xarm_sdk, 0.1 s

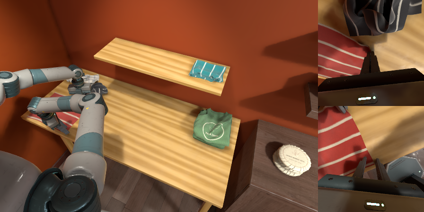R 524 213 15, 17 -12 -98, -69 -72 -3, 35. L 724 185 15, -15 -4 -99, 34 -94 -1, 2. Base. Camera -31 -462 983, 66 13 -74, 21 -98 2
right.set_servo_cartesian([524.4, 213.4, 15.0, -178.0, -12.1, -44.4])
right.set_gripper_position(231)
left.set_servo_cartesian([724.2, 184.6, 15.1, -179.4, 8.8, 20.0])
left.set_gripper_position(15)
base.move(0.0, 0.0, 0.0)

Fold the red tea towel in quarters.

right.set_servo_cartesian([526.4, 216.0, 11.9, -178.1, -12.0, -44.4])
right.set_gripper_position(0)
left.set_servo_cartesian([723.4, 185.6, 11.7, -179.3, 9.0, 20.0])
left.set_gripper_position(0)
base.move(0.0, -0.1, 0.0)
